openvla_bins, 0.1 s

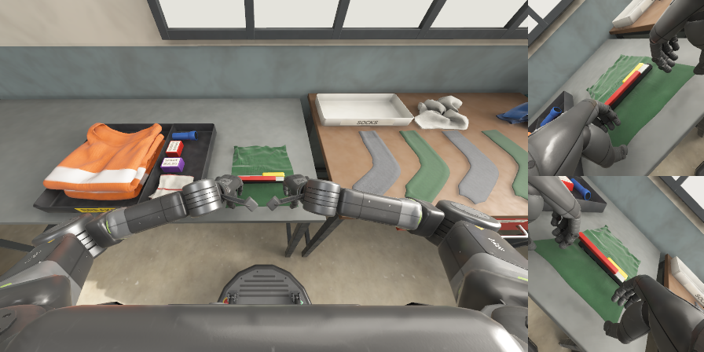R 88 77 596, 0 58 82, -21 -80 56, 36, tips 15 21 125, 21 72 125, 4 73 125, -12 73 122, -28 75 109. L -95 77 594, 0 58 82, -21 80 -56, 35, tips 14 -22 125, 22 -72 125, 4 -72 126, -13 -73 121, -28 -75 109. Base. Head 0 52. Camera 562, 0 -58 -82

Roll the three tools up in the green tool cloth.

128 129 130 128 128 128 94 128 128 128 128 128 128 128 128 128 128 128 128 128 128 128 128 130 129 128 128 126 94 128 128 128 128 128 128 128 128 128 128 128 128 128 128 128 128 128 128 128 128
